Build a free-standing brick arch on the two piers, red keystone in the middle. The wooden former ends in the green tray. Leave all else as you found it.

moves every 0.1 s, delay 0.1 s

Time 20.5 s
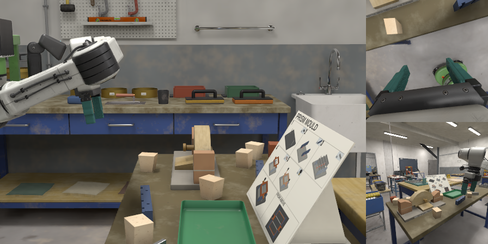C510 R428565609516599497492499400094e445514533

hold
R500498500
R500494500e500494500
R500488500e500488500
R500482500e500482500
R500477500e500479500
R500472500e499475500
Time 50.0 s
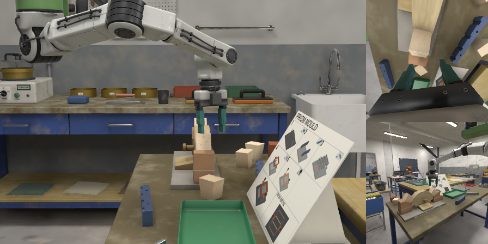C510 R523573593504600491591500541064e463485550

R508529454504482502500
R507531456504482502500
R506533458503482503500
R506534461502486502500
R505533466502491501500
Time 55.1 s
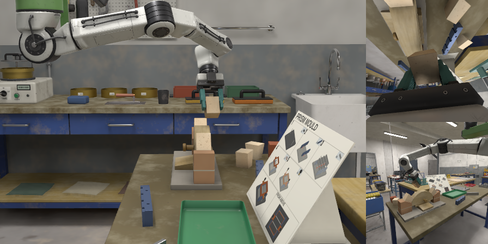C510 R525560643506582443600500510053e480484608

R476513540499508500500
R483515526500506500500
R490514514
R496509505
R498502502500500500500
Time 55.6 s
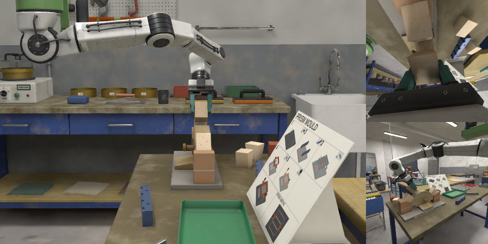C510 R517567658500581442600500499053e480492623

hold
hold
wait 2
R501504500
R501510500
R501513500499500500500
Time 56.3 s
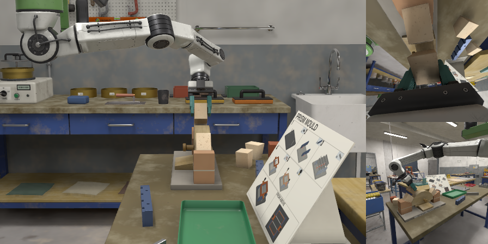C510 R517569658500581442600500499053e480493624

R501511499
R500508499
R500506499
R500504500
R500503500
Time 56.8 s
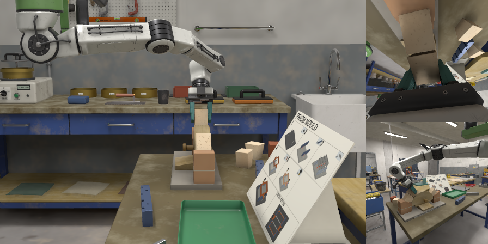C510 R517575658500581441600500499053e480497625

hold
hold
hold
R499500501500500501524
hold
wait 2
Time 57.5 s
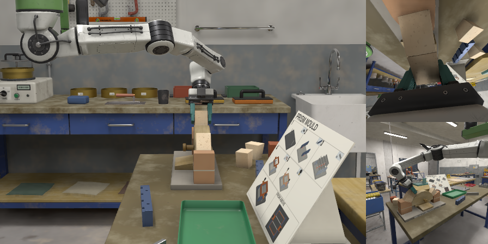C510 R517575657499581441600500499053e480498625

R500500500
hold
hold
hold
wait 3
R500493503
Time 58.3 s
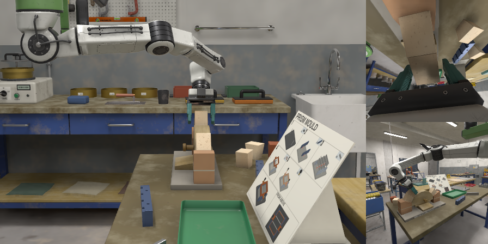C510 R517576658499581441600501499077e480498626

R500485507
R499474510
R499468511
R498467506500501500500
R497471499500504500500
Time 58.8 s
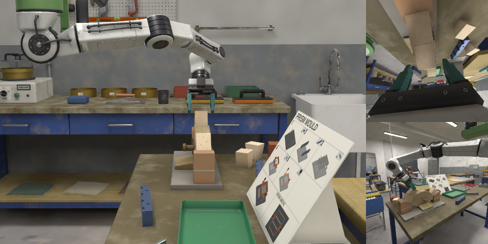C510 R517564662499581441600500499077e479493628

R496476490501509500500
R495481485502513500500
R494488480504515499500
R493495478507515498500
R493502477509515498500e504492459
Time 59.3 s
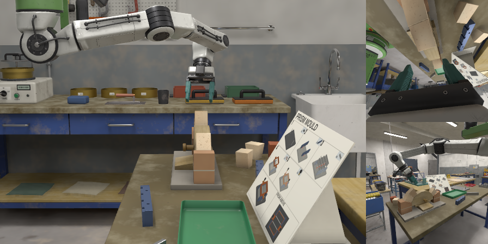C510 R514555655489583446598500480077e479486620

R494505479510514498500
R494505483510513497500
R495502486510511496500
R496498489508507497500
R497496492506504498500
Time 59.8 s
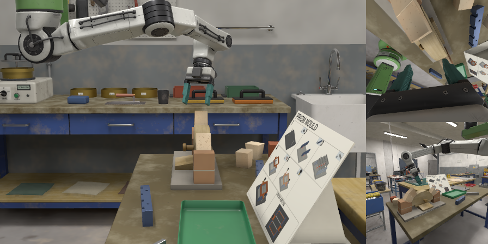C510 R511557647484592463592500460077e480483599

R498497497503502499500
R500499499
hold
hold
hold
B501501500
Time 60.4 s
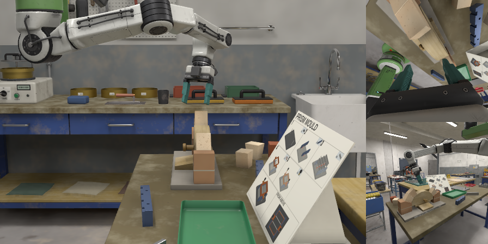C510 R511556644485594469590500456077e479482593

B503503500
B507507500
B510511500
B514514500
B517517500
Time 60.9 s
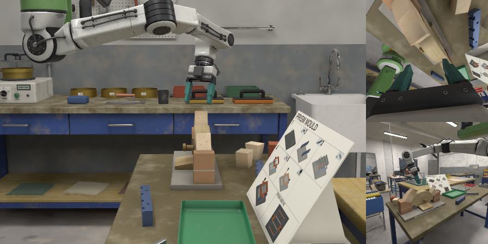C510 R514556648485594469590500456077e482482596

B520520500
B523524499
B526526499
B529529500
B531531500
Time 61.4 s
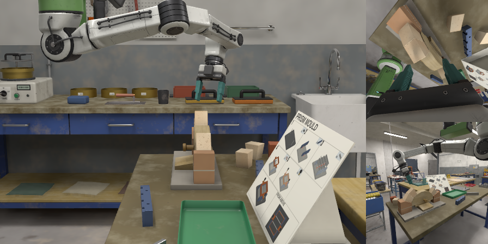C510 R523556660485594469590500456077e492482609

B533533499
B534535499
B535536500
B537537500
B538538499
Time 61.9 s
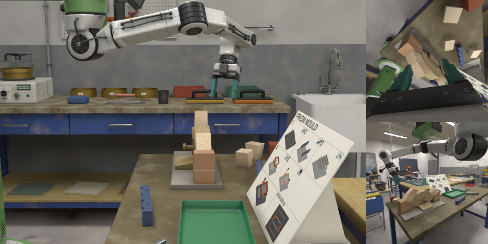C510 R539556681484594469590500456077e507482630

B538539499
B538539500
B537538500
B537537499
B536536499
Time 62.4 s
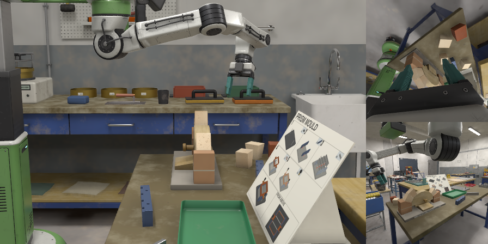C510 R559556706484594469590500456077e525482653

B535535500
B533533500
B531531499
B528529499
B526527500
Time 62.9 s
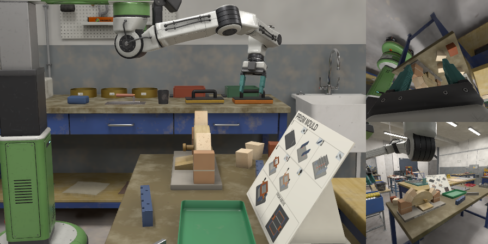C510 R573556724484594469590500456077e541482673

B524524500
B521521500
B517518500
B514514500
B511511500
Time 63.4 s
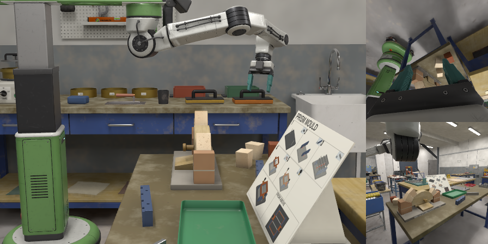C510 R584556739484594469590500456077e552482687

B507507500
B503504499
R499499499
hold
hold
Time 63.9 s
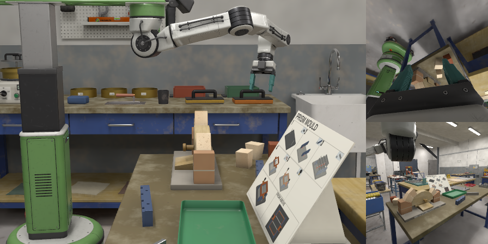C510 R587556742484594469589500455077e555482691

R499500499
R497502493501502499500
R494505487502505499500
R493507483505509498500
R492509483507513496500
R492509482508516494500
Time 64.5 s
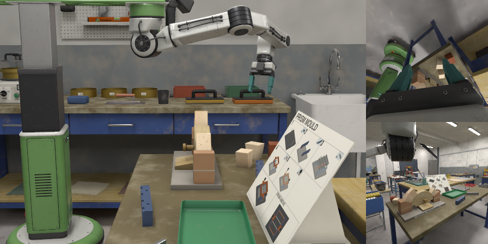C510 R584558737484595473586500449077e554482684

R492510483508517494500
R492510482508517493500
R492511482508517493500
R492511482507517493500
R493511482506517492500
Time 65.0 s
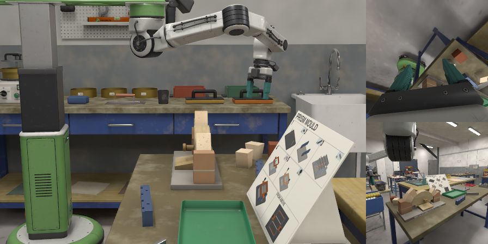C510 R580563728490599491567500426077e547482664

R493511482506517491500
R494511482506517491500
R494511482505517491500
R494511481504518491500
R493511481503518490500
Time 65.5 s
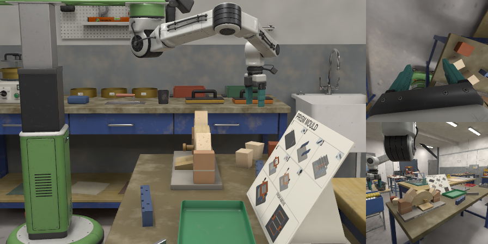C510 R577569719504600502544500410077e538482649

R494512481503517490500
R494512480502517490500
R494511480502517490500
R494511480501517490500
R494512479500517490500
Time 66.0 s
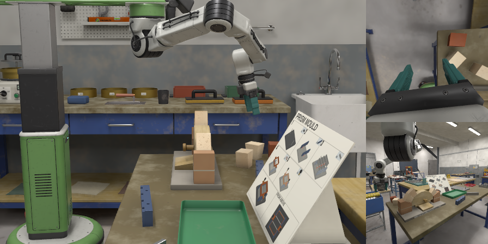C510 R574575709522597503514500401077e530479640

R494512480499518490500
R494512479499518490500
R494512479498517489500
R494512479498517489500
R495512479497518490500
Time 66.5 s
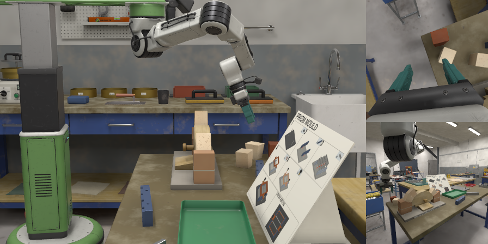C510 R571581699540592493483500401077e528482636

R495514479496518491500
R495515480495517491500
R495515480495517491500
R497515481495517491500
R498515484495515492500
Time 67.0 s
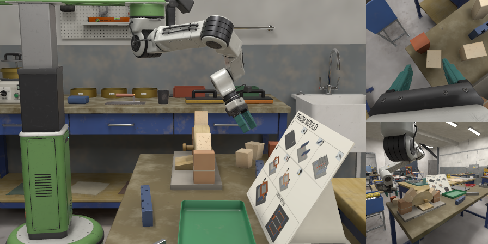C510 R568589687551581471451500413077e529495635

R500515488495511494500
R501514491497507497500
R501509495498504499500
hold
hold
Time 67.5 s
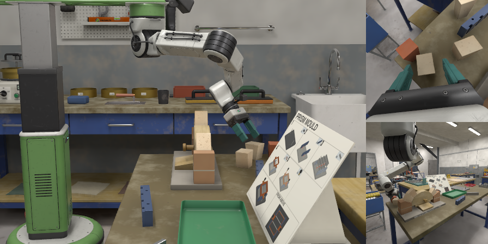C510 R568597681551574457436500423077e532506638

hold
R505506499
R510514498
R512521496501499500500e501510502
R511523494501499500460e500512502
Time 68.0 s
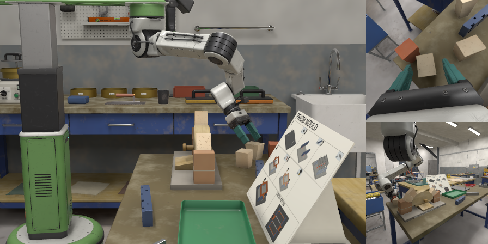C510 R569598680551574456436500424077e532508638

R509520493500500500460e500512502
R506514495500500500460e500509502
R502507498
hold
R500500500500500500460
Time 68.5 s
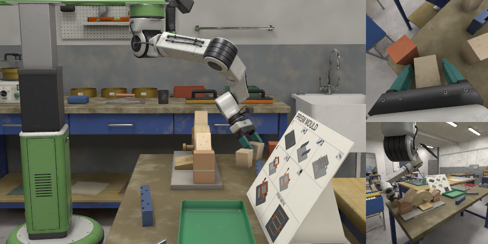C510 R574608678551574457436500423071e532512639

R500499500500500500460
R500499500500500500460
R500499500500500500490
R500499500500500500490
R500499500500500500490
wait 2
R500492500
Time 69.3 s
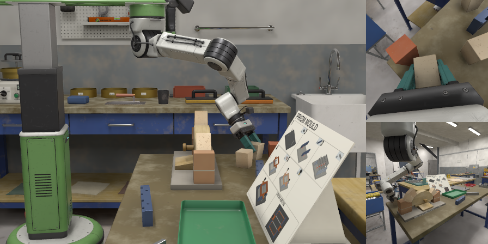C510 R574608678551574457436500423053e532513639

R499482499
R495469494500503500500
R490460488500507500500
R484456480501510500500e484467484
R480456474501512500500e478464481
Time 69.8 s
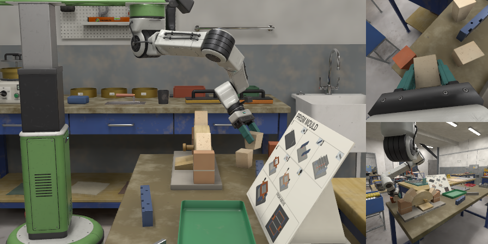C510 R571595674548575455431500427053e530505635

R477458470502513501500e473464481
R474461469502513502500e467467479
R472464466503514503500e460467477
R471467465504514503500e455468479
R470470464505513503500e449469480
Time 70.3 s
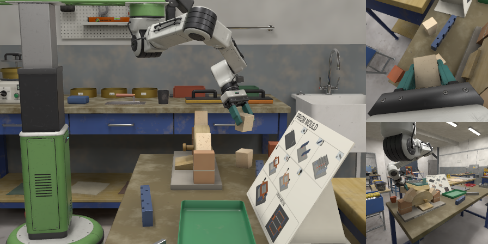C510 R560577660536578449418501443053e514487625

R469472463506513504500e443470482
R468476462508513504500e434482481
R468479462509514504500e429495481
R467482461510514503500
R466485461512513503500
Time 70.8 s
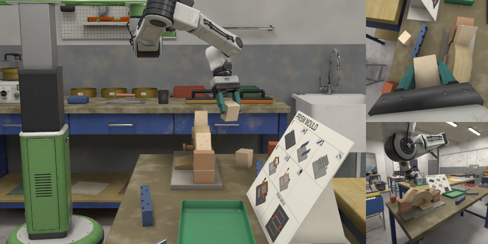C510 R543563641518586452406500465053e482476615

R466490461513512503500
R467495462513512503500
R470501465514512503500
R471505468514512502500
R474512472514510501500
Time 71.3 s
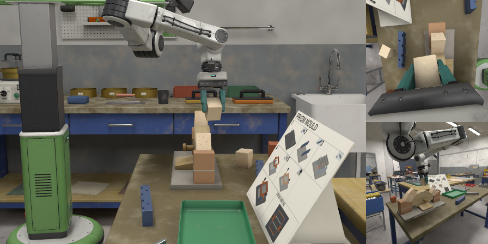C510 R524560620503597474401500489053e449476614

R479517477512509500500
R487519485509506500500
R493516493504503500500
R497509497501501500500
hold
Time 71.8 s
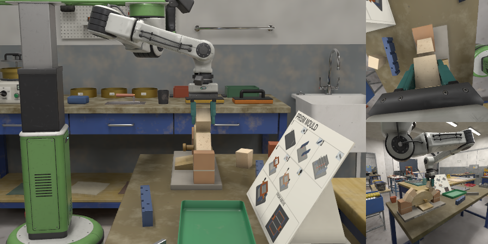C510 R516569611501599490400501501053e437486615

hold
hold
R501504502500500501500
R501510502
R500513501
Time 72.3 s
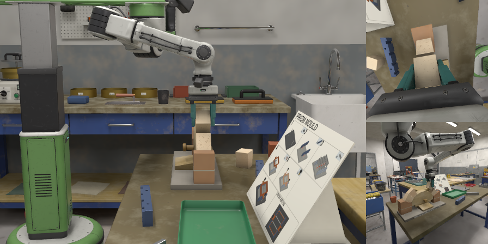C510 R516571611500599490400500501053e437486614

R499512501501500500500
R500509501
R500506501
R500504500
R500503500
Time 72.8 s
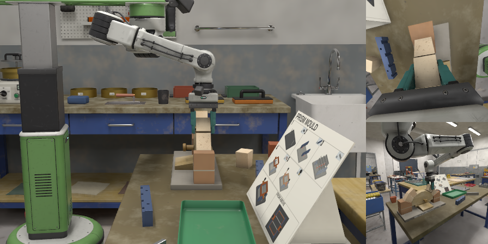C510 R516576611500600490400500501053e439490613

R500501500
hold
hold
R500500500500500500524
hold
hold
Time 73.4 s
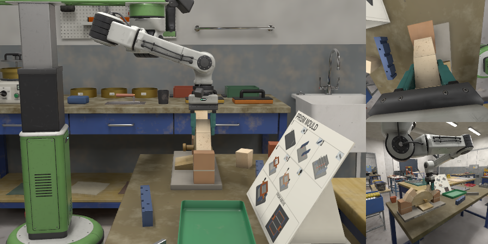C510 R516578611500600490400500501053e439491613

hold
hold
hold
hold
hold
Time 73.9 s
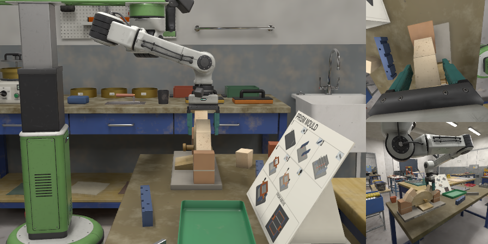C510 R516577611500600490400500501077e439491613

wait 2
R500492501500500500487
R500483501
R500474498498500500500
R502470493496501500500
R508471485492503500500
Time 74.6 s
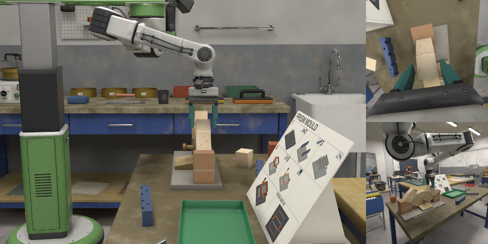C510 R516571611500599489400500501064e438487614

R517478480487505501500
R527490481484507501500
R535501484483507502500
R540510489483508502500
R543515494483509502500
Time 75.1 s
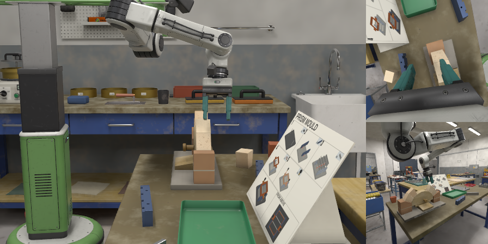C510 R529564602495594465401499511064e452478613

R544520499483509503500
R545524503484509503500
R546526506486509503500
R545526508488510503500
R544526510490510503500
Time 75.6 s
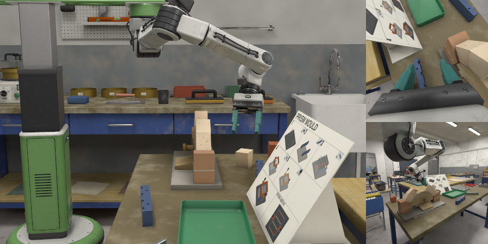C510 R552575602483580443404500528064e490486614

R544526512492510503500
R544526514494510503500
R544526516496509502500
R541524516497508501500
R537522515498508500500
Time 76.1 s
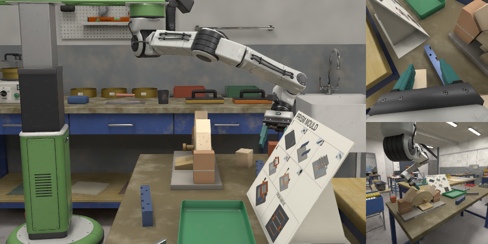C510 R576589609468572438411499545064e521504628

R526520510499505500500
R515516504500503500500
R506509500
hold
hold
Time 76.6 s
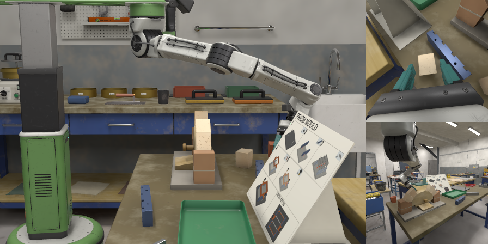C510 R586596612463571440415499552064e535516642

hold
R498507496
R496515491501500499500
R493521488
R493522488500501499460
R494520491500501500460
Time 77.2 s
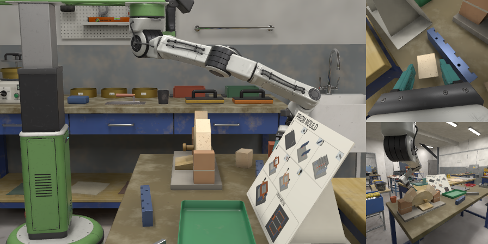C510 R584602609464572440414500552064e534519641

R496514493500500500460
R497507496500500500460
R499503499500500500460
R499503500500500500490
R499503500500500500490
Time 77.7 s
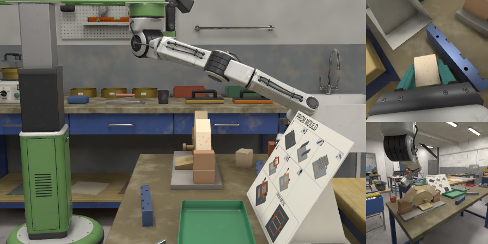C510 R582607606463572441415500553053e533523642

R499503500500500500490
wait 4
R499495499
R498485500500499500500
R494469501500496499500
R487458504500492499500
R478453505501490499500
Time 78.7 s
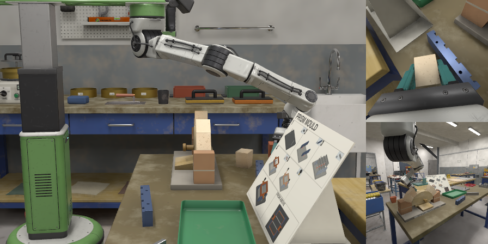C510 R581600607467572439413501549053e531518638

R471453508502488500500e463456466
R466456509504487500500e459459469
R463460511505487499500e455459473
R461463512506487498500e452460477
R460464512508487498500e449461481
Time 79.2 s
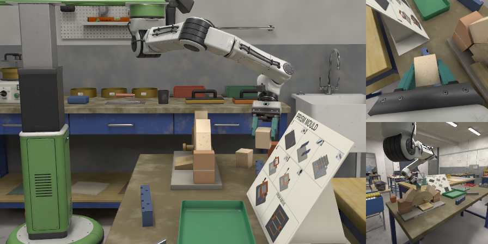C510 R564578611482576438404501528053e511495621

R458467513510487498500
R456470514511487499500
R454473515512487499500
R454476515513489499500
R451479515509493500500e437488498
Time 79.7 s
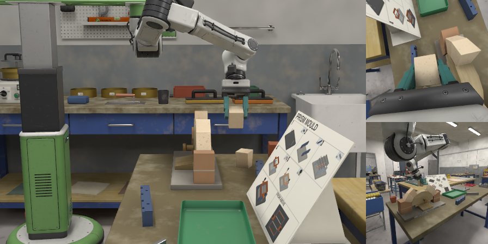C510 R544564618497586449400500507053e480477614

R450482514e443498499
R452491511e453499502
R458500508500500500500
R472509505
R485512502
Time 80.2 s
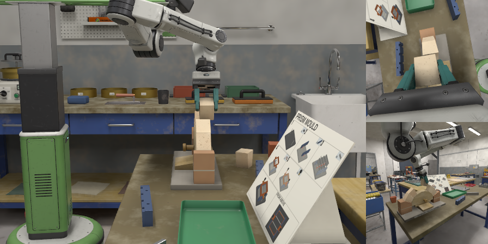C510 R518559624500590456400501501053e453474614

R495509500
hold
hold
hold
R500503499
R500509497
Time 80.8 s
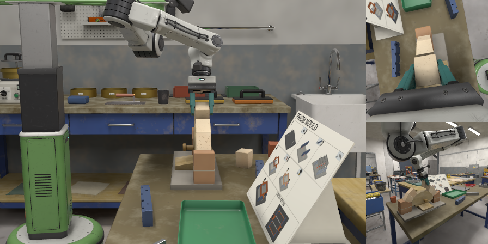C510 R516563624500590456400500501053e450476614

R500511496
R501510496
R500508498
R500506499
R500504499
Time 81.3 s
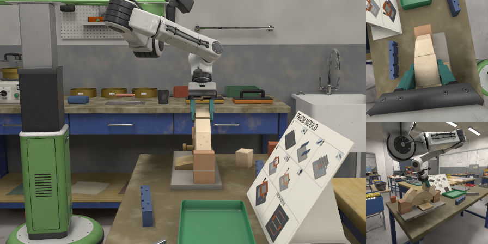C510 R516568623500590456400500501053e451480613

R500503499
hold
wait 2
R500500500500500500524
hold
hold
